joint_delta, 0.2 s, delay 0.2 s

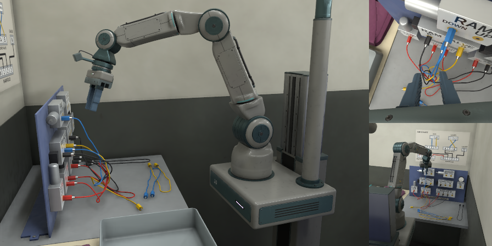R joints 1 17 -24 89 23 62 -51, 593 -133 345, 33 12 -94, 34 -94 0, 28. Torso joints 520. Base. Camera 648 1034 555, -30 -92 -23, -95 31 -1

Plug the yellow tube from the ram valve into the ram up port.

R595495568643600464112500 B500500500
